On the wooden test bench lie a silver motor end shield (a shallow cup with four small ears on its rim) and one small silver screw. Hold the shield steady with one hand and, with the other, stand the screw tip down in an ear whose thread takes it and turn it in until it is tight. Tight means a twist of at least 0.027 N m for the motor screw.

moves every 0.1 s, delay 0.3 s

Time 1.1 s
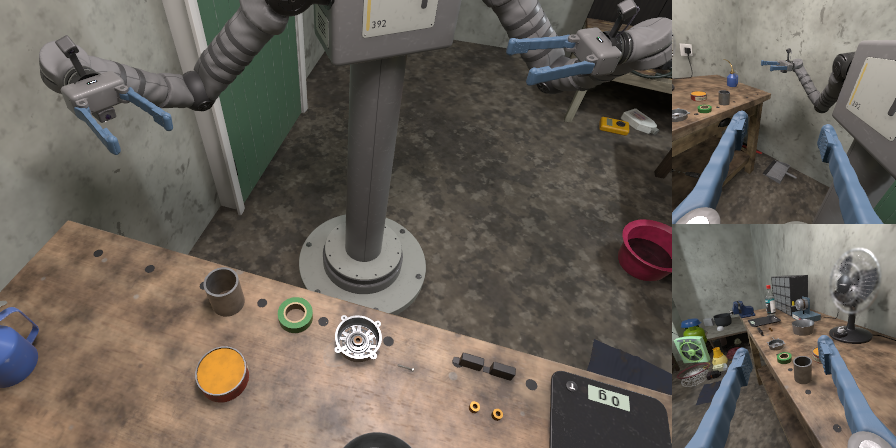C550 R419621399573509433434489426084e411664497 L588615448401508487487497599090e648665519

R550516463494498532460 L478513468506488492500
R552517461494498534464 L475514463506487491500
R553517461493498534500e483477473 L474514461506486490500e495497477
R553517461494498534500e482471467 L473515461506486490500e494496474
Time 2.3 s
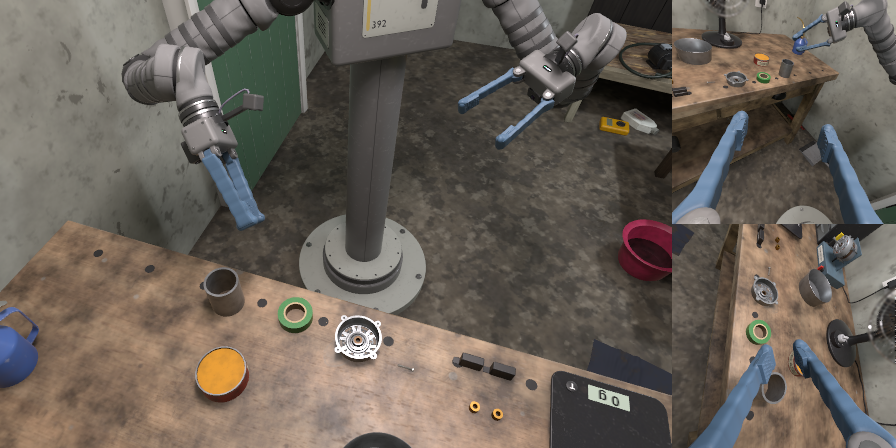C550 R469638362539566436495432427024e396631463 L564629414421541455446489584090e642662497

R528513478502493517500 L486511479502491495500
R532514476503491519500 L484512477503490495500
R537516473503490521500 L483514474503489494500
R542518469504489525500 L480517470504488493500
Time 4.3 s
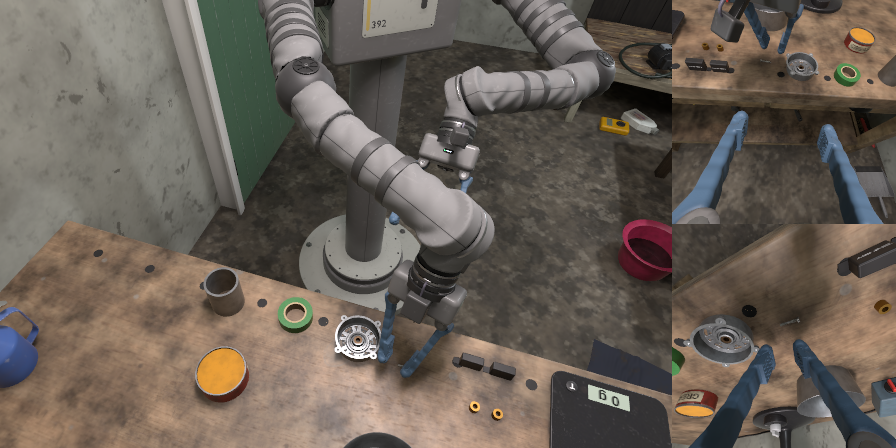C550 R523671320478592468582500443024e487604407 L538658376467565432410500543090e632629460

R501506499
R501510498
R501514497501500499500
R501516498
R501515498
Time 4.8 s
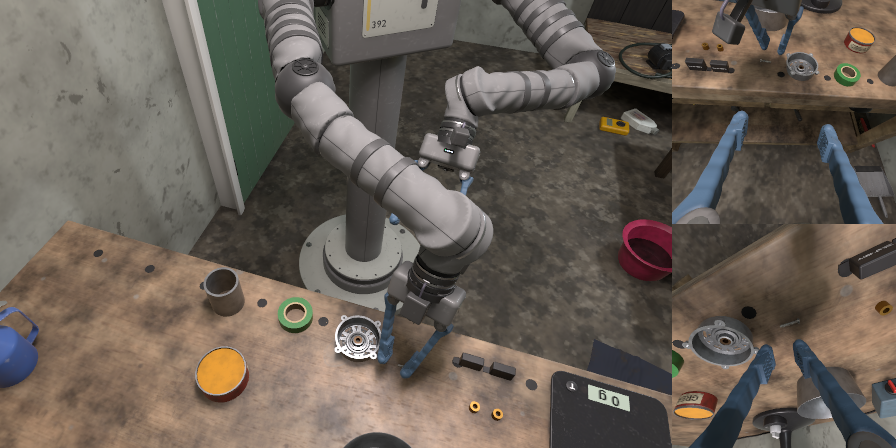C550 R523673320478592468582500443024e488605407 L538658377467565432410500543090e632629460

R502511500500500499500
R502507502501501499500
R502504505502503499500
R504502508502505498500
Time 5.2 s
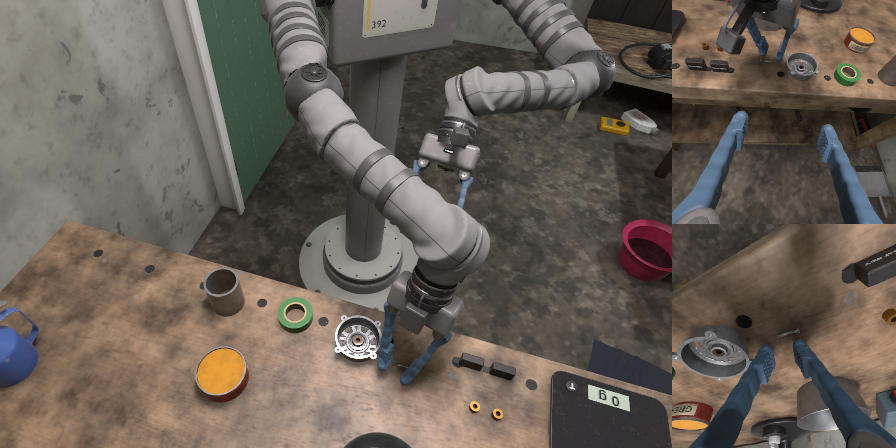C550 R524678319479593469582500443024e491608408 L538658377467565432410500543090e632629460

R505501511502508498500
R504501512503510498500
R504501513503511498500
R504501514503512497500
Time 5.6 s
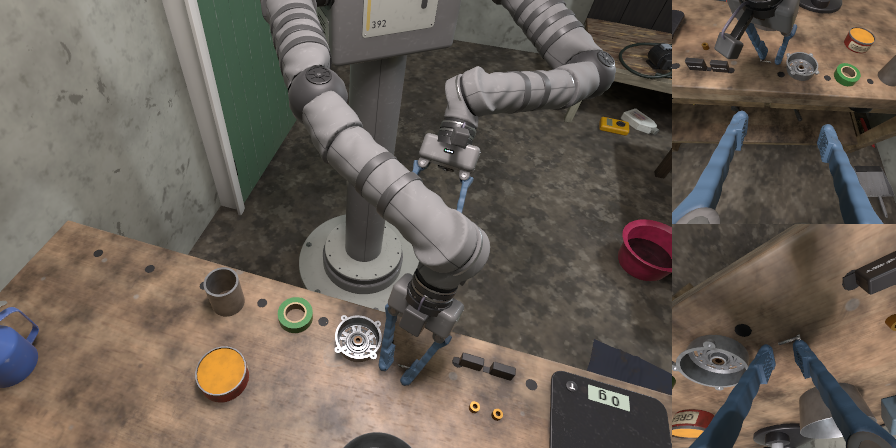C550 R525679321479594472580499440024e492608408 L538658377467565432410500543090e632629460

R503501514503512497500
R502501514503512497500
R501501514504512497500
R500501512503511497500
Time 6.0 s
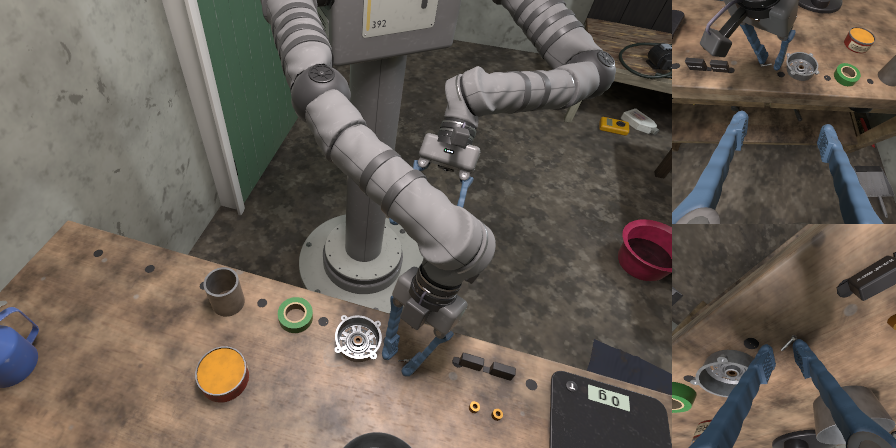C550 R526679326479595478571499429024e493608409 L538658377467565432410500543090e632629460

R500501511503510497500
R500501510502508497500
R499501508502507497500
R500500506501505498508
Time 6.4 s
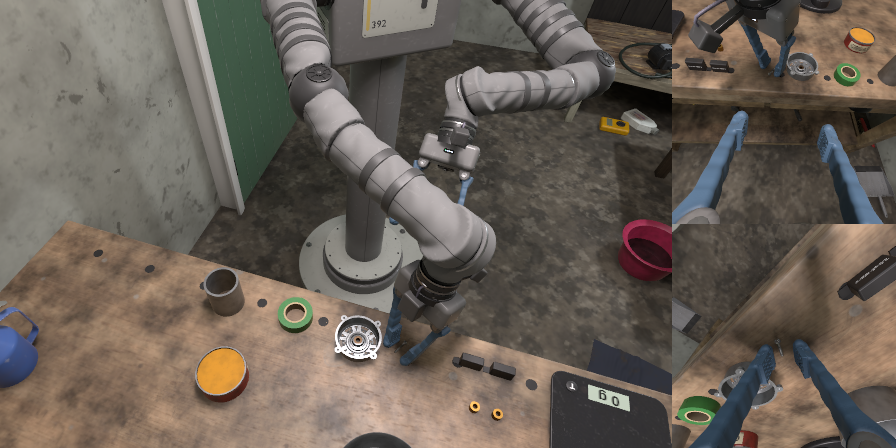C550 R526680330480597485560500420024e491607408 L538658377467565432410500543090e632629460

R501500504501501499500
R503500501501497499500
R504500499501495500500
R504499497500495500500
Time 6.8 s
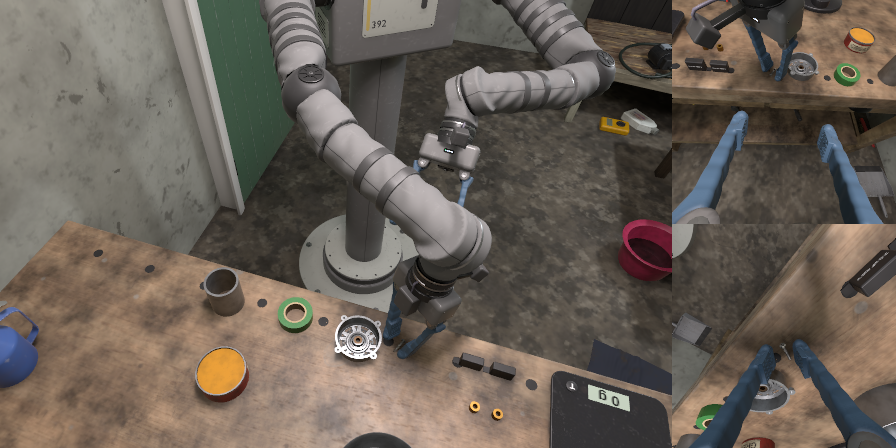C550 R526680333482598488553500415024e489607408 L538658377467565432410500543090e632629460

R504499498500496500500
hold
hold
hold
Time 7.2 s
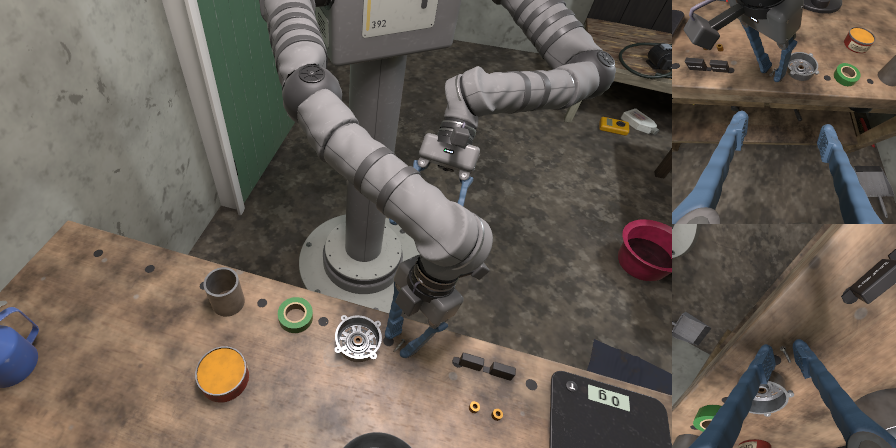C550 R528680333483598488558500418031e490607408 L538658377467565432410500543090e632629460

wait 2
R498500500500495500493
R497500499499490500500
R496500499499485500500
R497500499500484500500
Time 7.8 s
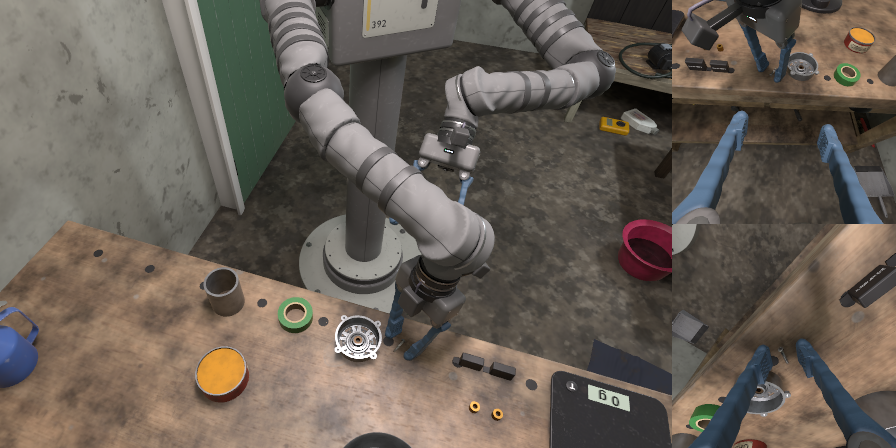C550 R528679333484598488560500420032e490607408 L538658377467565432410500543090e632629460

R498501500500488500500
R499503500
R499506500
R500508500
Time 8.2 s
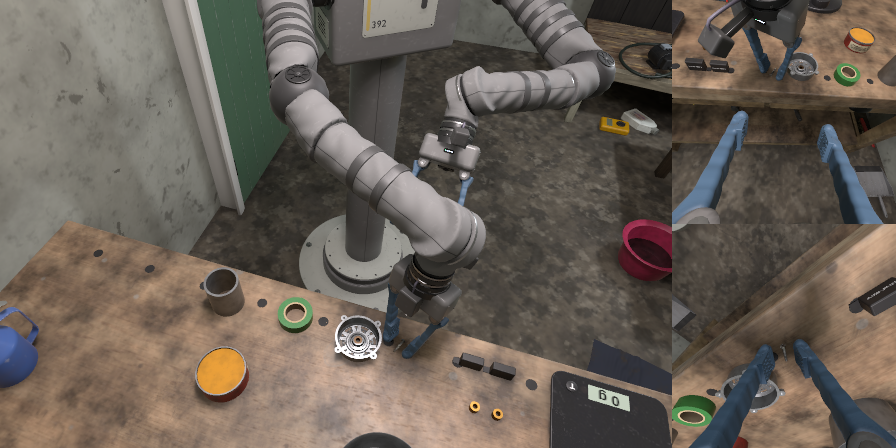C550 R527680333486598484573500432025e483607407 L538658377467565432410500543090e632629460

hold
R500508500501500500482
hold
R500508500500500500500
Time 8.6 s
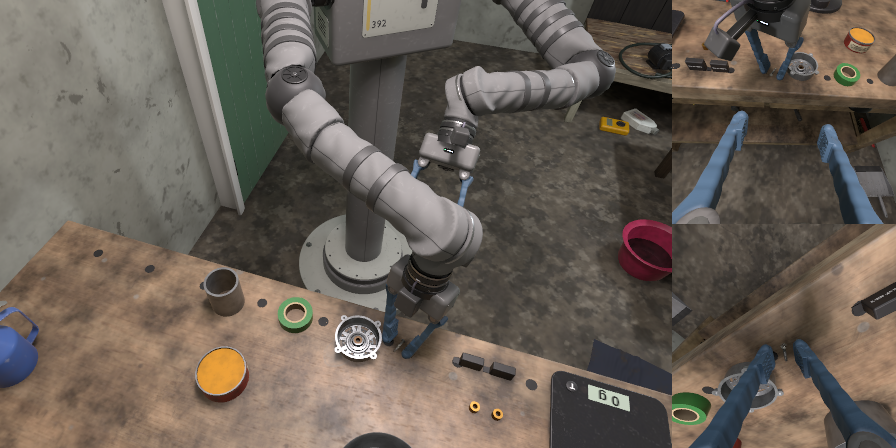C550 R527680333486598484574499433025e483607407 L538658377467565432410500543090e632629460

hold
hold
hold
hold
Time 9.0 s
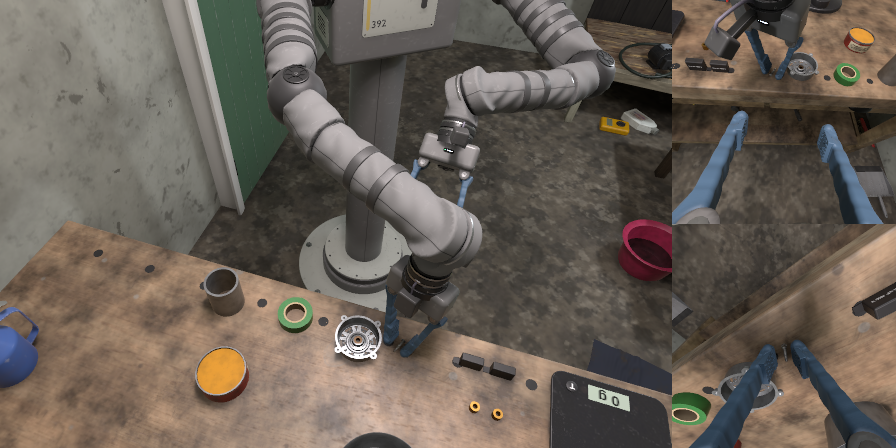C550 R526680333486598485574500433006e483607407 L538658377467565432410500543090e632629460

hold
R500502500
R500499500
R500496500
R500493500
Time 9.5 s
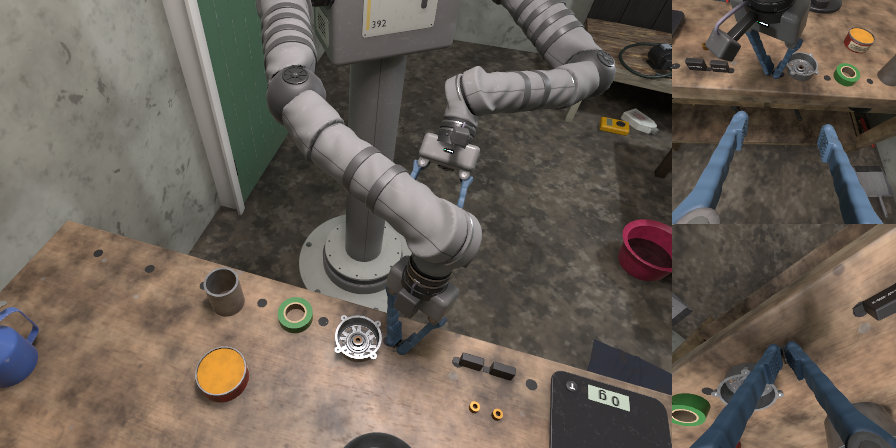C550 R527680333486598484574500433005e483607407 L538658377467565432410500543090e632629460

hold
hold
hold
R500498499500503500500
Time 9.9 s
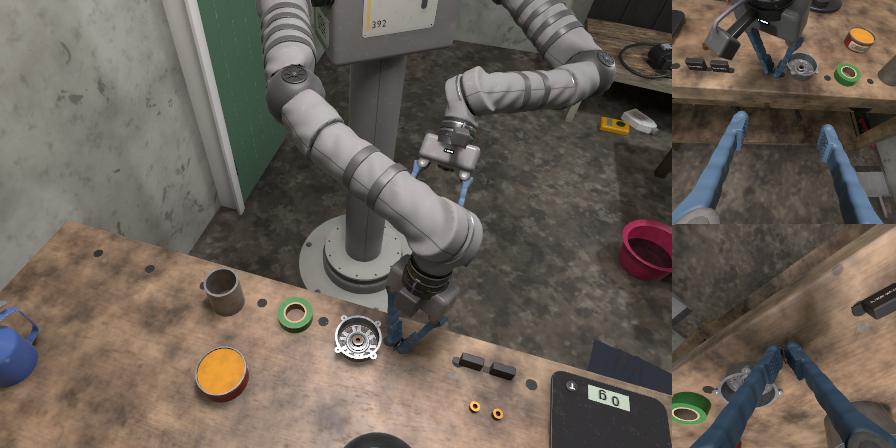C550 R527679333486598484574500433006e482606407 L538658377467565432410500543090e632629460

R499497499501507499500
R499495499501513498500
R499494499502518498500
R499493499502522497500
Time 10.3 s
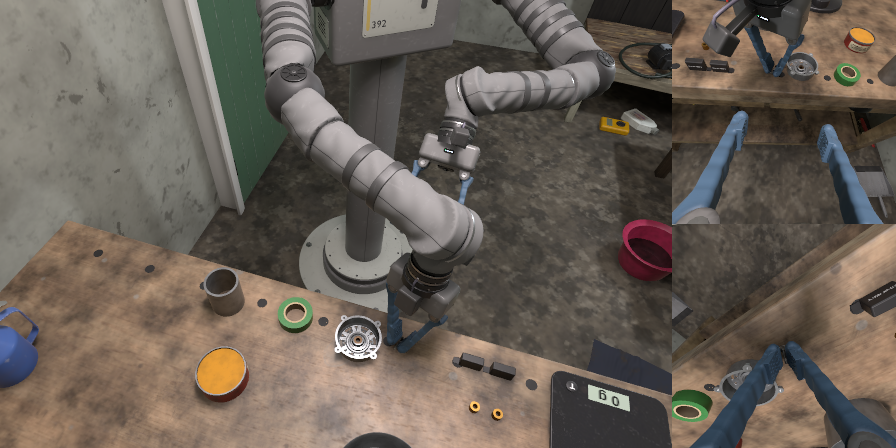C550 R526678332486598485573500431006e483606407 L538658377467565432410500543090e632629460

R499492499503524496500
R498492498503524494500
R498492498502524493500
R497492497502525492500
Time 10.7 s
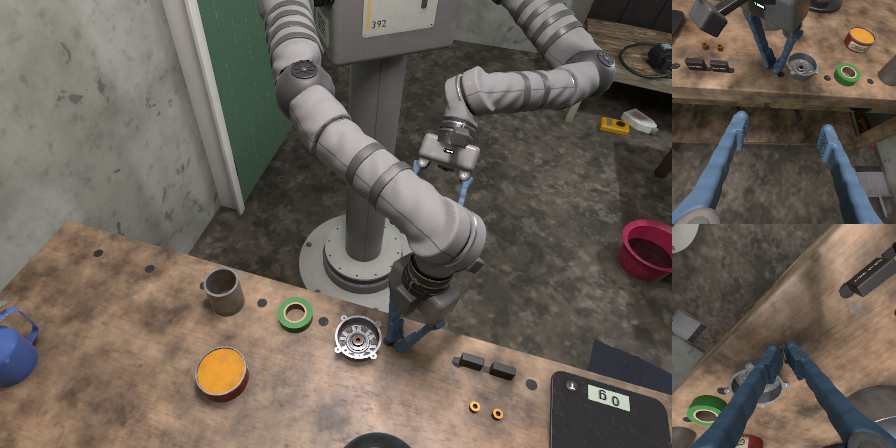C550 R526676332486599490555499417006e489605408 L538658377467565432410500543090e632629460

R497492497502525492500
R496492497502524491500 L499501498
R495493496501523490500 L497501495500499500500e495495495
R492493494500522488500 L493502491501497499500e491490491
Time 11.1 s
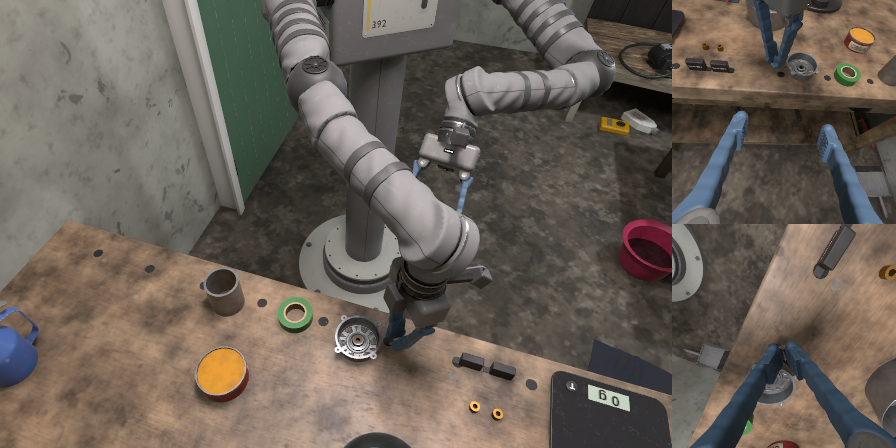C550 R525673331494600497526498404006e492603408 L538658377467565432410500543090e632629460

R491494493499522486500 L490502488501496499500e487486487
R490494493498521484500e448515497 L486503484500496500500e482485485
R489495493498520483500 L484503480500495500500e478484484
R488495492497520483500 L481503477500494500500e472484482
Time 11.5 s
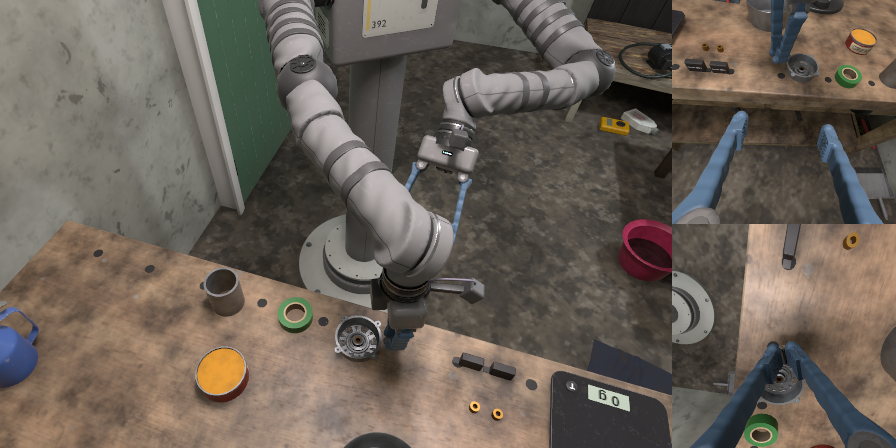C550 R523670330506600498497498400006e481604407 L537658374469566431409500541090e629626457

R486495492496519483500 L479503475501493500500e467485482
R485496493494518482500 L478504473501493500500e463487483
R483496493493517482500 L479505473501492499500e462485484
R481497494491517482500 L479505473500493499500e461480485
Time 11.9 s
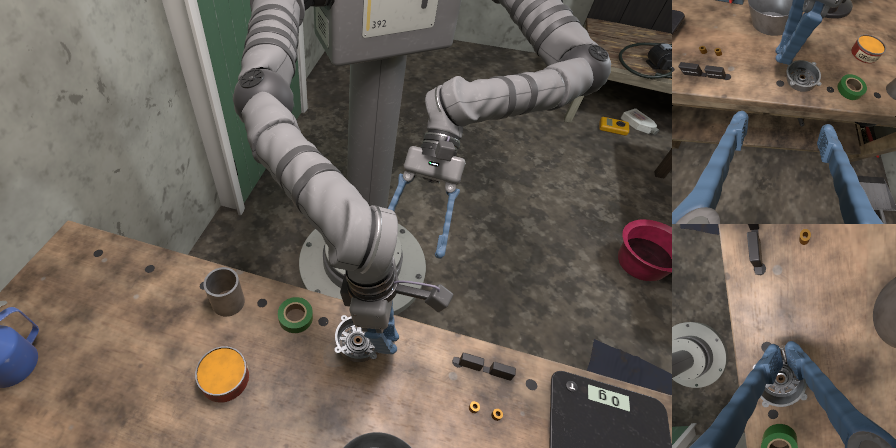C550 R519668327525596491471498404006e462611408 L530660367474566430406500535090e620620451

R480497494490516481500 L479504474500493500500e461476486
R479498495489515481500 L481504475500494500500e462478489
R479498496488514481500 L482505476500495500500e462483492
R479499498487512481500 L485506477500496500500e465487494
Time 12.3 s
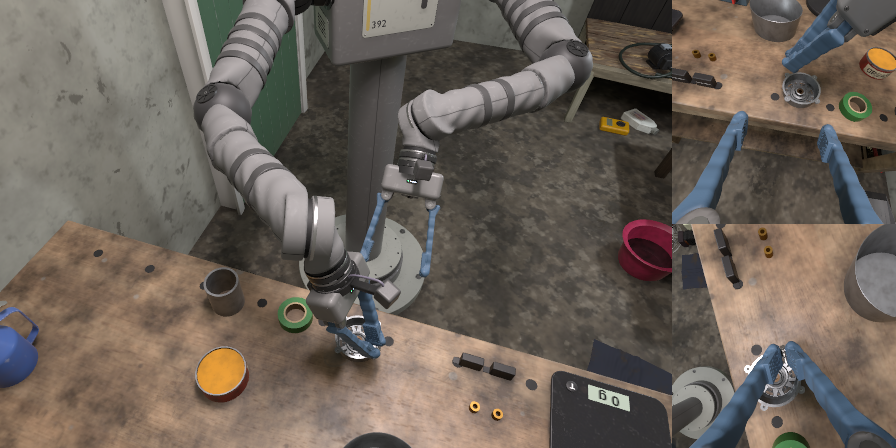C550 R513667325541588474450498413006e443622415 L522661357481567428404500526090e605614445

R480499501486511481500 L487506479500497500500e468491496
R480500503485509481500 L490505483e474496498
R481501504485508482500 L492506487
R484501503486506485500 L494505489
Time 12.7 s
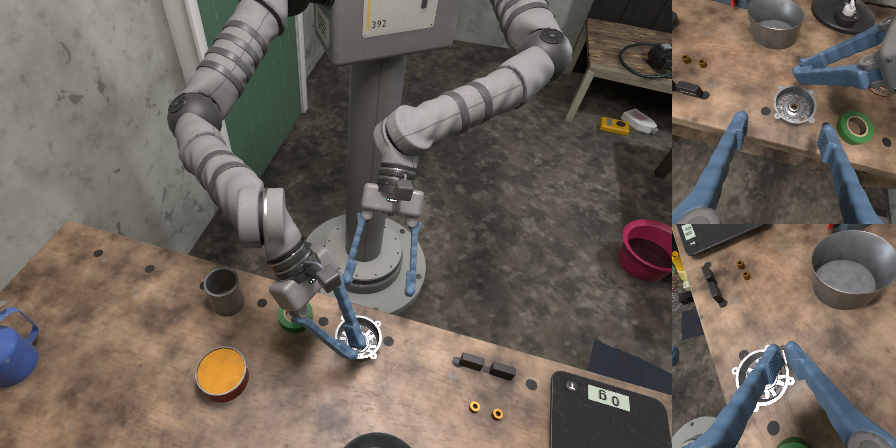C550 R505666323553571454436499424005e428634427 L516664348485568428402500520090e592608443

R487501502489505488500 L495504492
L497502495
R497501501497501497500 L499501498
hold
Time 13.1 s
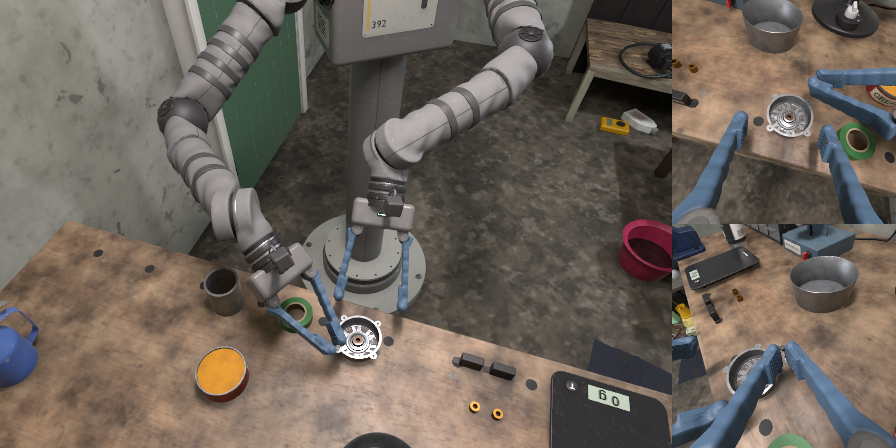C550 R499666325561549437428500430005e420644440 L513665343486568428402500519090e586609443

hold
R500501500
hold
hold
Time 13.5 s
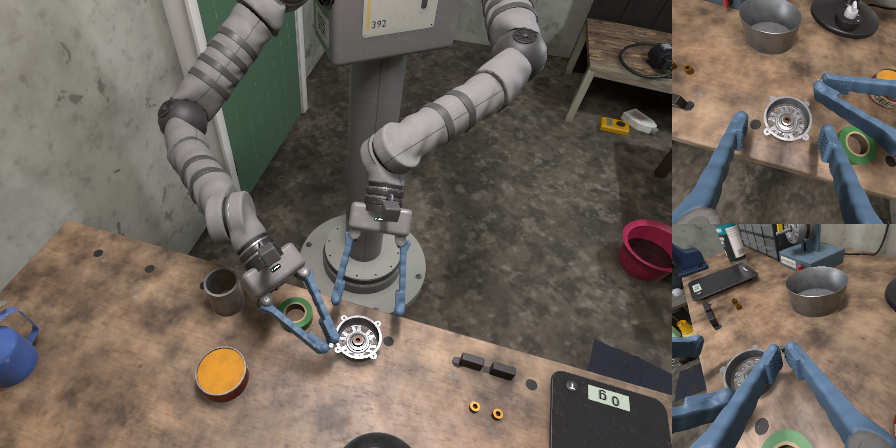C550 R497666325562544435427500431005e419645442 L513666342486567428402500519090e585610443

L499502499
L497505497499499500500
L495509496
L494513494
L495516494e483506502
L495517494500499500500e482504502
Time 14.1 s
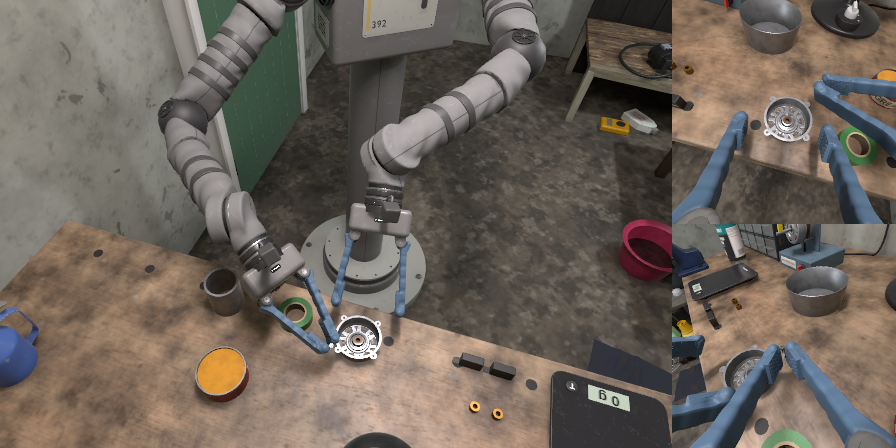C550 R497667325561544435427500431005e419645442 L512667342486567427402500519090e583611443

L497516494e485504502
L498515495
L499513497
L499510498500500500460
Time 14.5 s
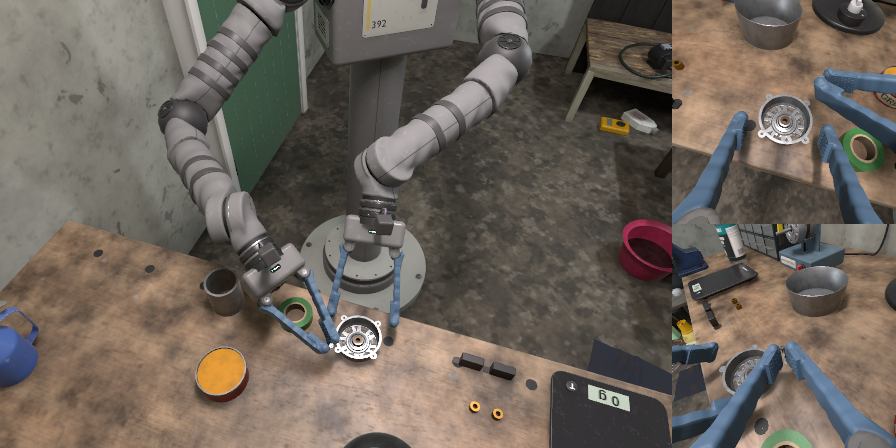C550 R497667325561544435427500431005e419645442 L510673340487567427402500518090e577613444

L500506499499500500460
L500502499499500500460
hold
hold
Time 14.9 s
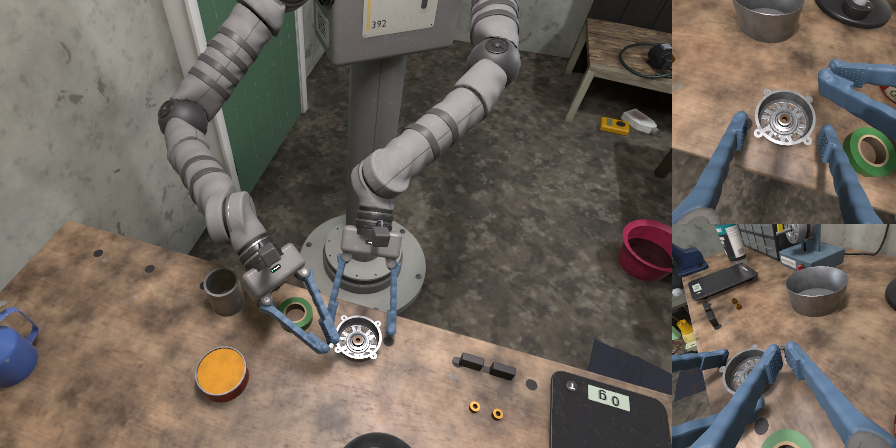C550 R497667325561544435427500431005e419645442 L510677338487567427402500518090e574615445

L500500500501500500460
L500500500501501500490
L501500500500503500490
L503500501500505499490
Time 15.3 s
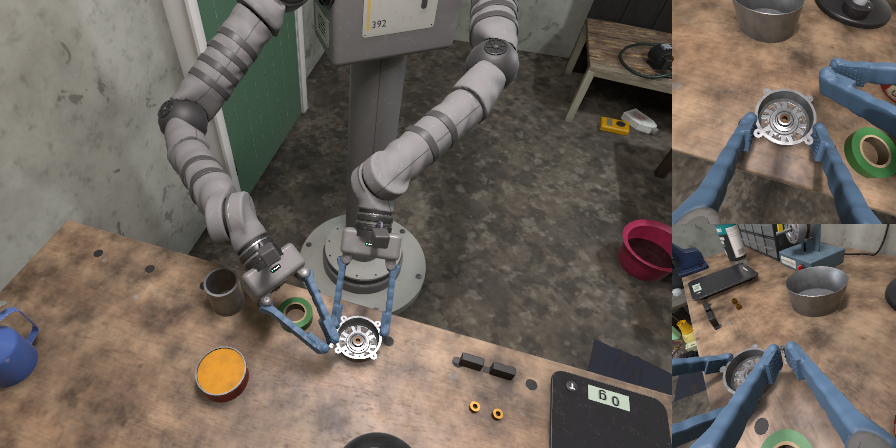C550 R497667325562544435427500431005e419645442 L510677338487566426402500518068e574615445

R501500502499500499500 L505501501501510499500
R502500504 L507501501502515499500
R504501508498499498500 L509501502503519500500
R506501511497499497500 L510501502503520499500
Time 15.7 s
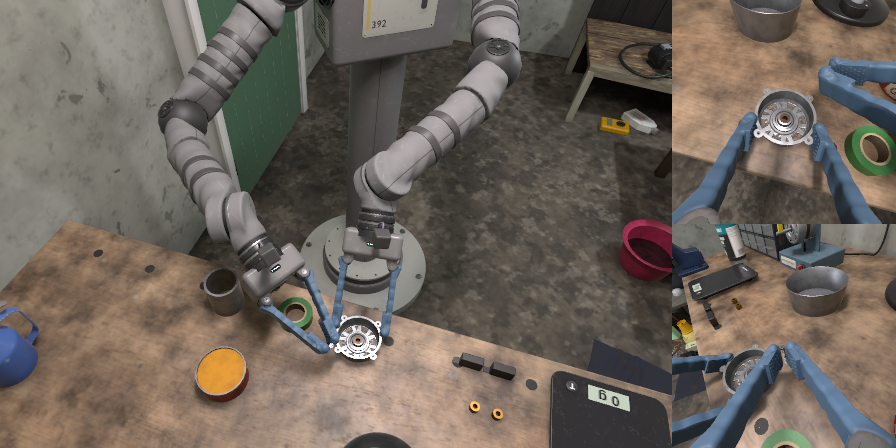C550 R497666325562544435427500431005e419645442 L510677338484567427402501522067e578615445

R508501515495499495500 L510501503502521499500
R509501517494499494500 L510501503501521499500
R510502518494498494500 L511501502501521500500
R510503517495498494500 L510501502501520500500
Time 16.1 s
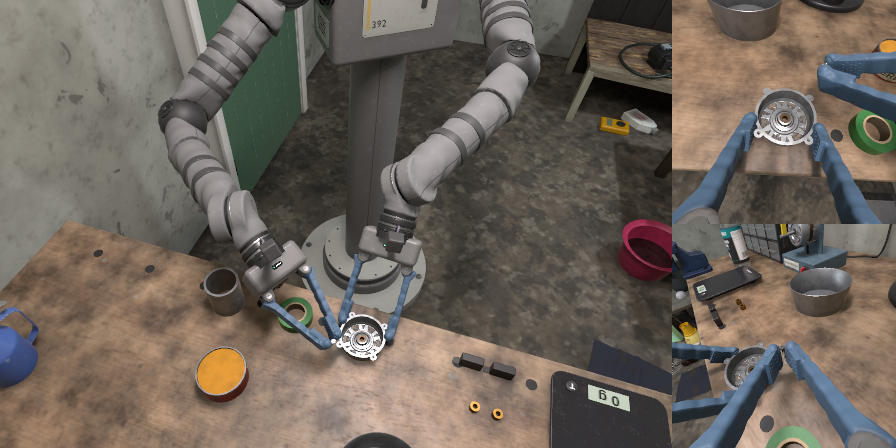C550 R499667328563540434428500431005e418648445 L513677339469569434410501544067e587616444

R508503514496499495500 L508501502501517500500
R506504511496499496500 L506501502500513500500
R504504507 L503501501500508500500
R502505504
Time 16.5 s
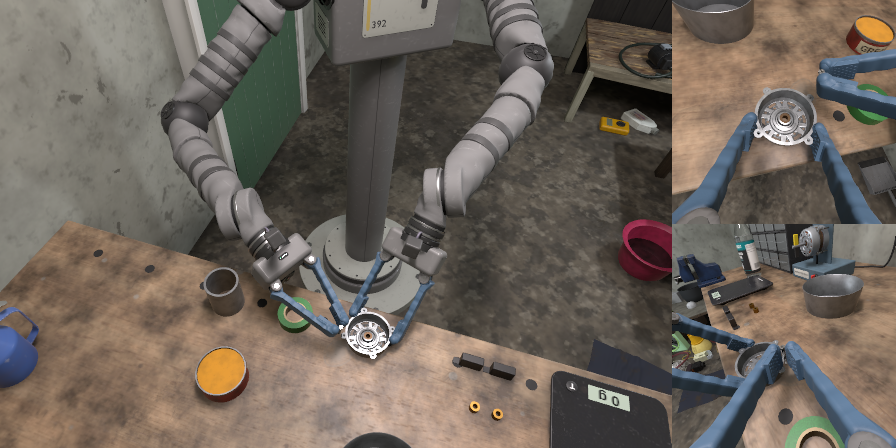C550 R502668334567531433429500430005e417652451 L517677340453569445424500565067e592618445

R501504502
R501503501
hold
hold
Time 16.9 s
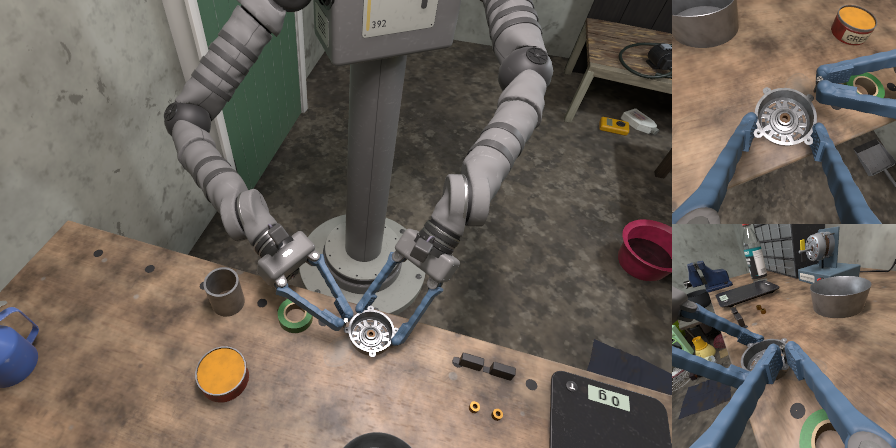C550 R504669337568527432429500429005e417654453 L518677340448569450431500572067e592619445

hold
R500501499499501499500
R501502499499501498500
R501502499498502498500
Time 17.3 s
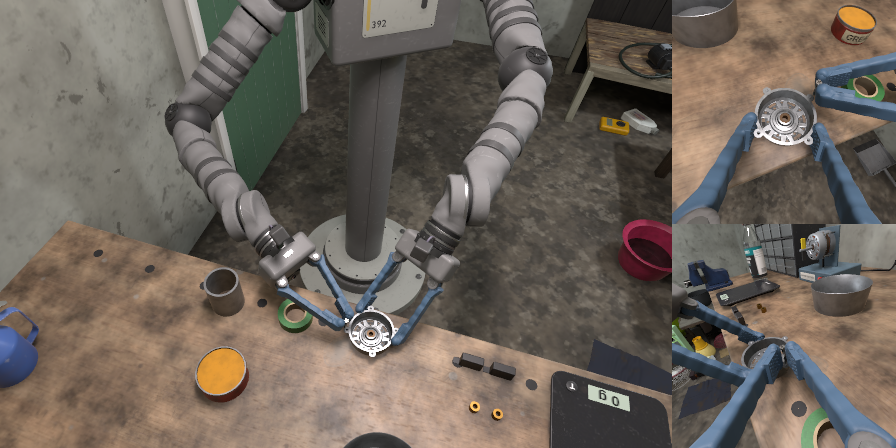C550 R504669337568527432429500429005e417654453 L518677340448569450431500572067e592619445

R502502499498503498500
R501502500
R501503500
R500502499
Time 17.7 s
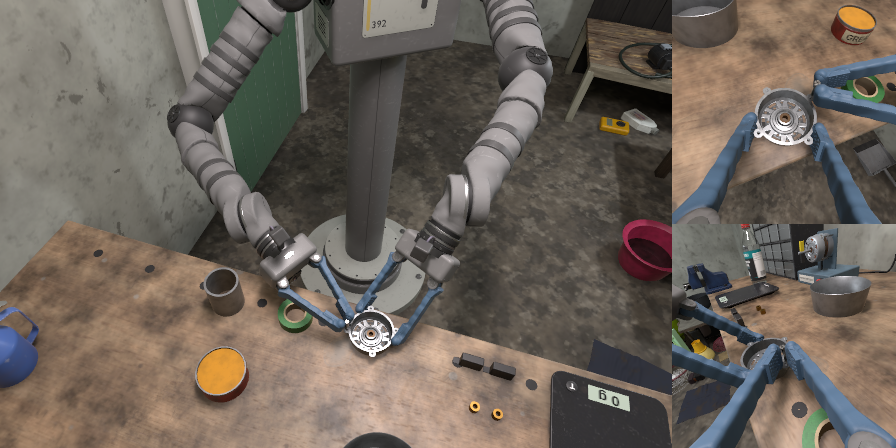C550 R504670337567524430428500431005e418656454 L518677340448569450431500572067e592619445

hold
R500501500
hold
hold
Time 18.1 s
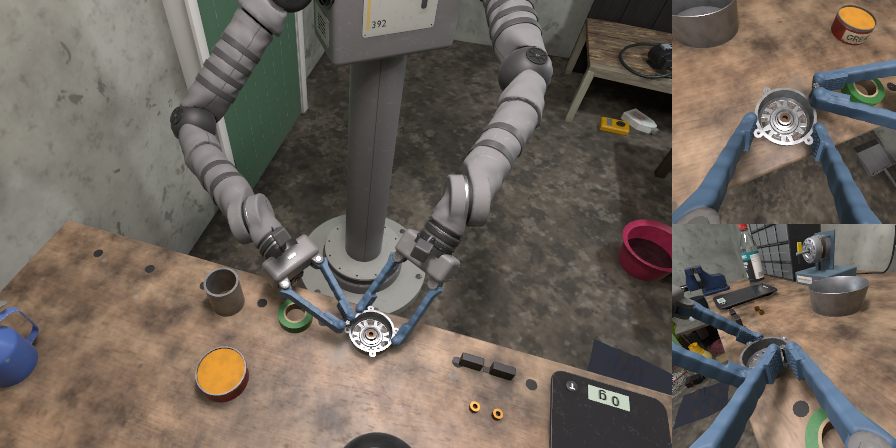C550 R504671337567523429427500431006e419657455 L518677340448569450431500572067e592619445

hold
R500501500
hold
hold
hold
hold
hold
R500501500500500500512
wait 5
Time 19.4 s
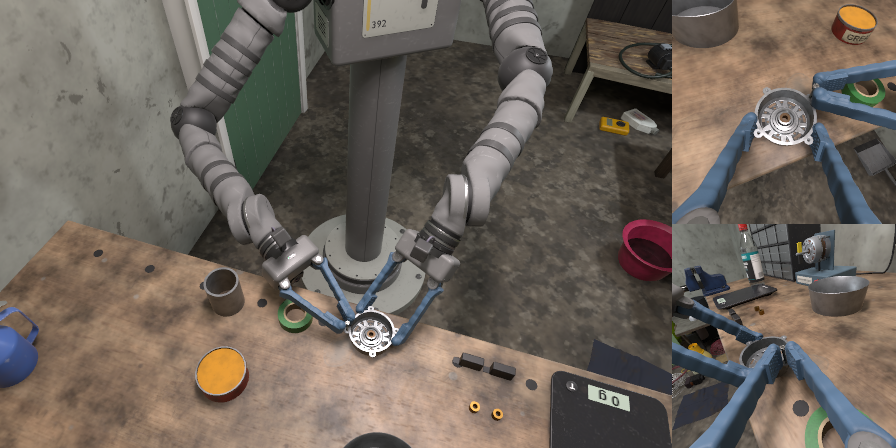C550 R504671337567523429427500431006e419657455 L518677340448569450431501572067e592619445

R501500500502500501500
R501500500506500505500
R501499500511499511500
R501499499516499516500
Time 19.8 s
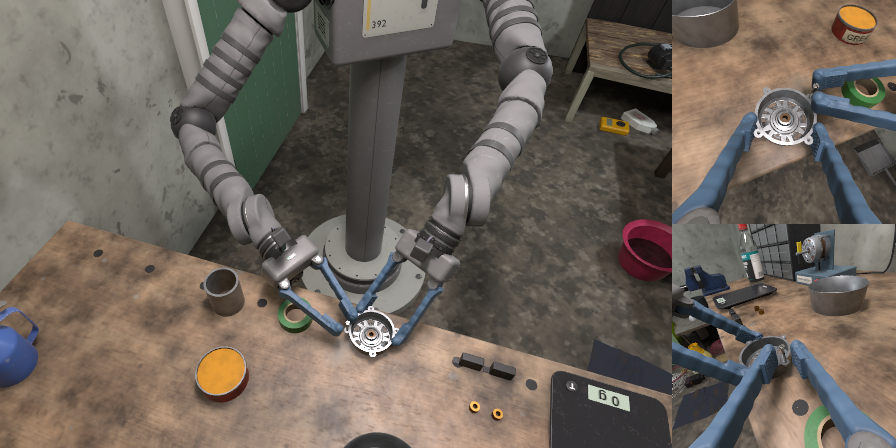C550 R504671337567524429427500431018e419657455 L518677340448569450431501572067e592619445

R500499498521499521500
R499500498525499524500
R498500499526497527500
R498501500527495528500
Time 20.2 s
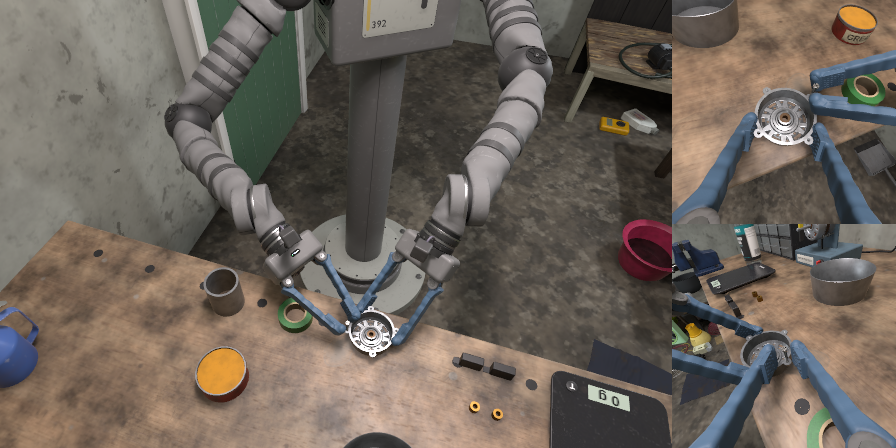C550 R505671337561547437428500430018e418650446 L518677340448569450431501572067e592619445

R498500501526492528500
R499500501525489529500
R500500502523486529497
R500500501521484528500
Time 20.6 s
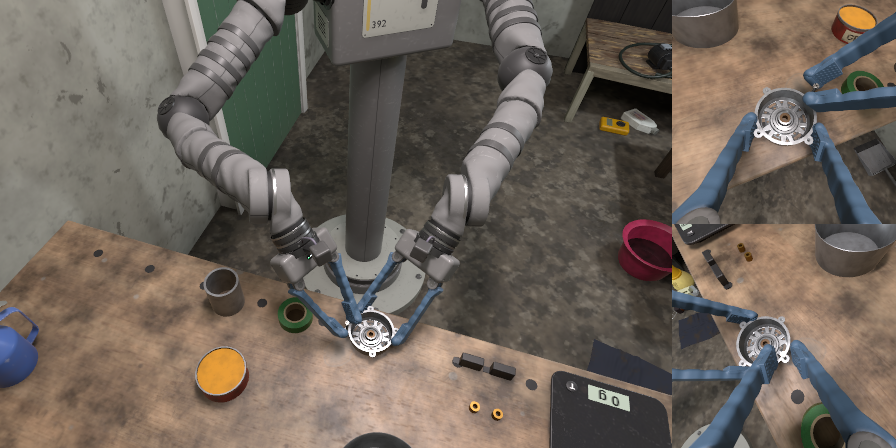C550 R505672336542582461432500427018e427633427 L518677340448569450431501572067e591619445

R500500501517483526500
R499500501514483523500
R499500501509486518500
hold
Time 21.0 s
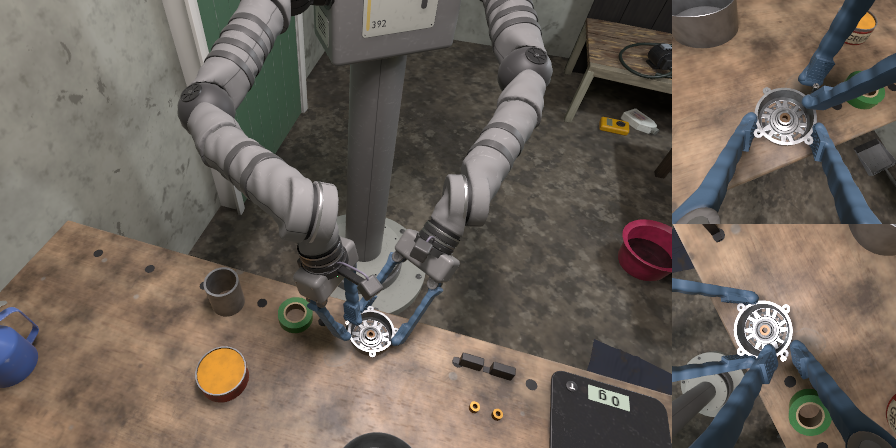C550 R504672337516598491447500415015e448615412 L518677340448569450431501572067e591619445

hold
hold
R501500500
hold
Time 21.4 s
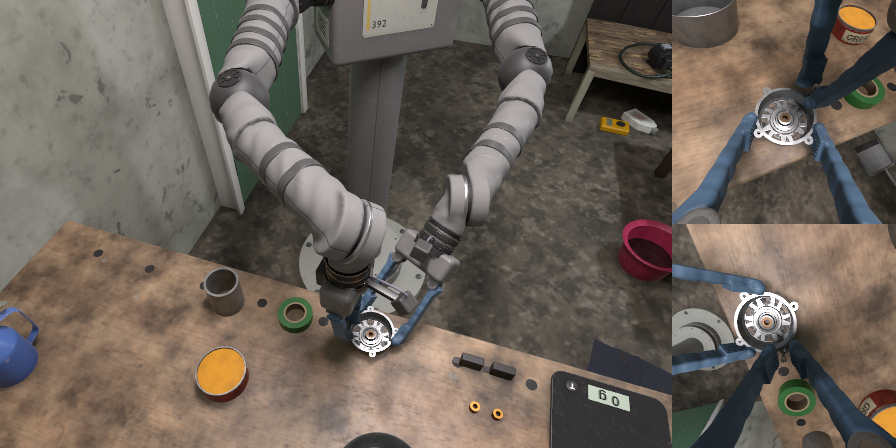C550 R504672337501600500458500409015e459609408 L518677340448569450431501572067e591619445

hold
R500500500500500500485
R501500500501503501500
R501500500501522501500
R501500500500543500500
R499500500500558500500
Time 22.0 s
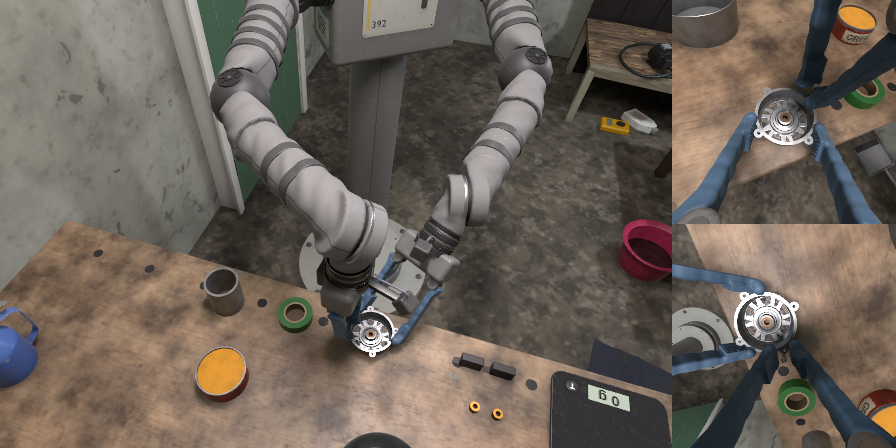C550 R504672337500600500458500409015e460609408 L518677340448569450431501572067e591619445

R499500500500563500500e498502501
R500500500500564500500e499500500
R500500501500565500500e499500500
R501500501500565500500e499500500
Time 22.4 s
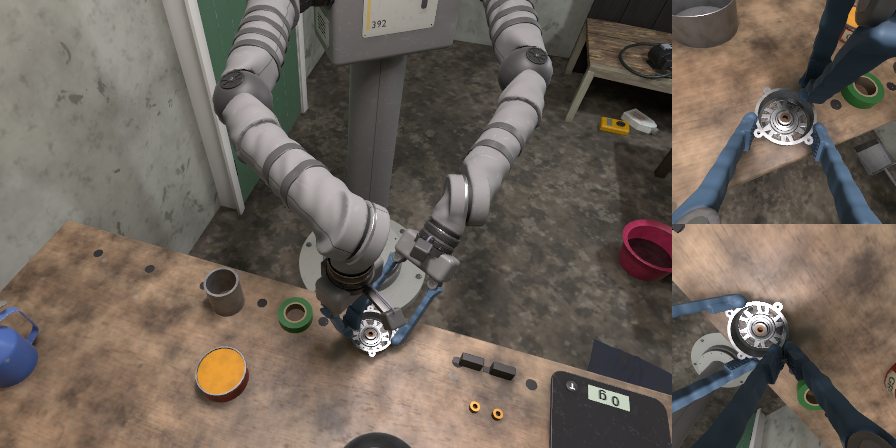C550 R504672337500600500418500443002e461610408 L518677340448569450431500572067e592619445

R501500501500564500500e500501500
R501500501500564500500e500499500
R501501500500564500500
R501501500500564500500e500499500
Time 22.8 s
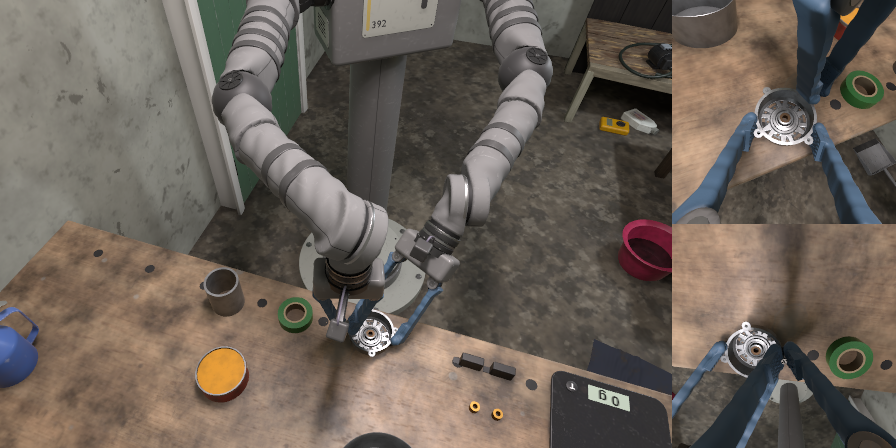C550 R504672337500600500402500521002e460610408 L518677340448569450431500572067e592619445

R502500500500564500500
R502500500500564500500e500499500
R502500500500564500500e501501500
R501500500500564500500e500499500
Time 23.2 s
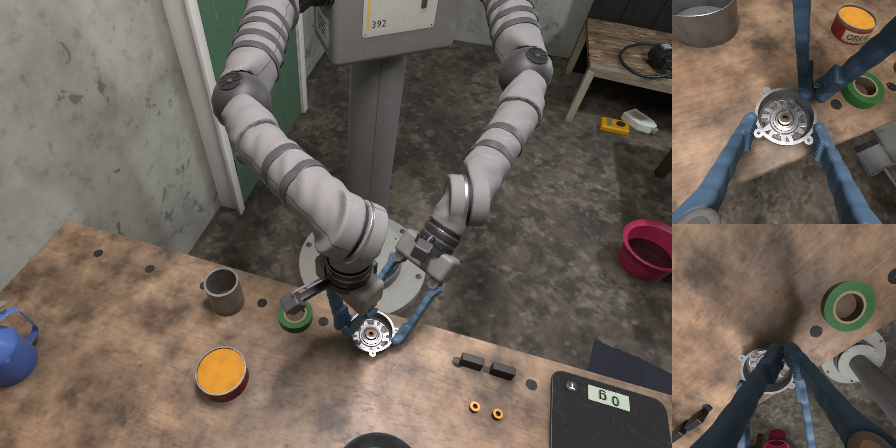C550 R504672337500600500448500585002e460610408 L518677340448569450431500572067e592619445

R501500500500564499500e501501500
R501500500500564499500e500499500
R501500500500565500500e501500500
R501500500500565500500
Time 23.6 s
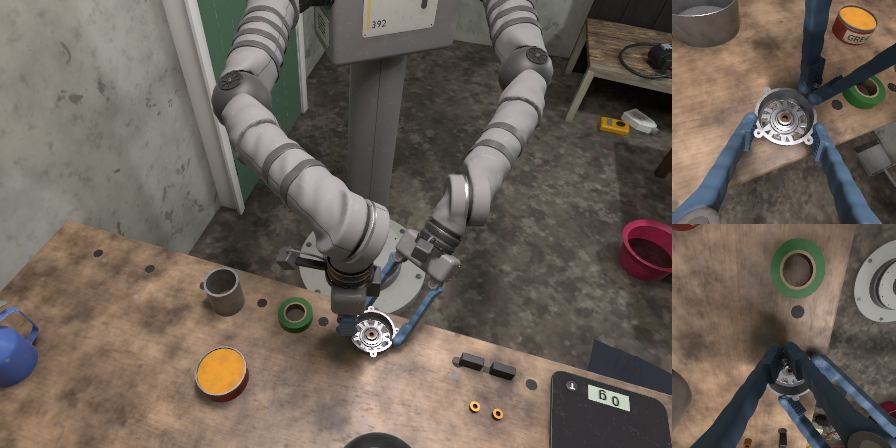C550 R504672337500600500526501596002e460610408 L518677340448569450430500572067e592619445

R501500499500561500500
R500500499500541500500 L499500501
R500500499500520500500
hold
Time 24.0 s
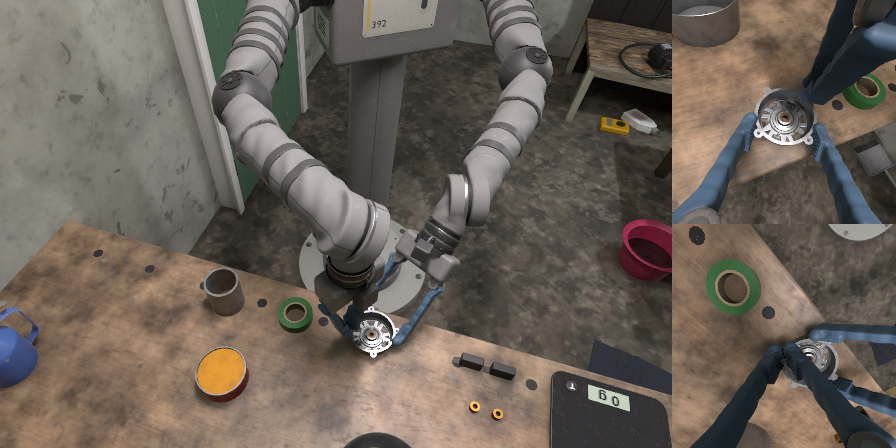C550 R504672337500600500588500547002e460611408 L518677340448569449430500572067e592619445

hold
hold
R500500499500499500510
R500500499500495500505
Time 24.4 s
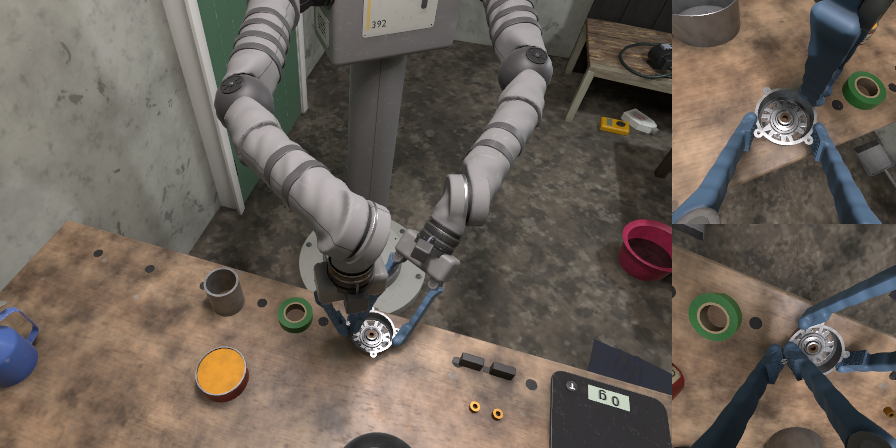C550 R504672337500600500598500522002e461611408 L518677340449569449430500572067e592619445

R500500499500476500500
R500500499500455500500
R500500499500441500500
R500500500500436500500
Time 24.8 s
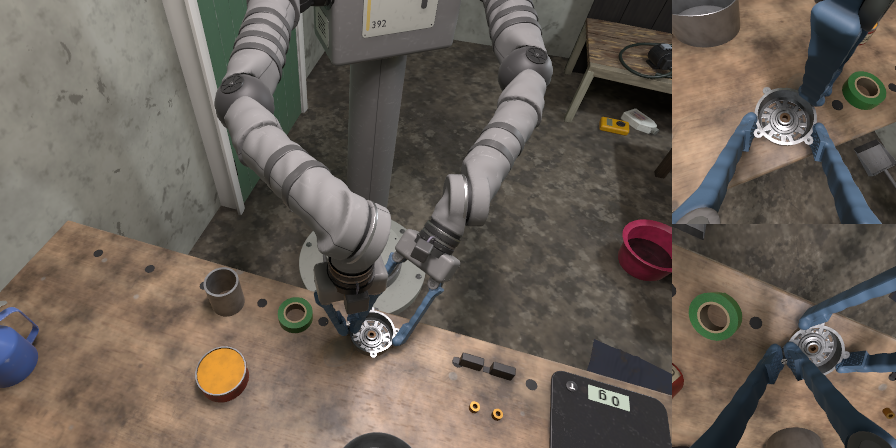C550 R504672337500600500595500530002e461611408 L518677340449569449430500572067e592619445

R500500500500435499500
R500500500500435499500
R500500500500436500500
R500500500500436500500
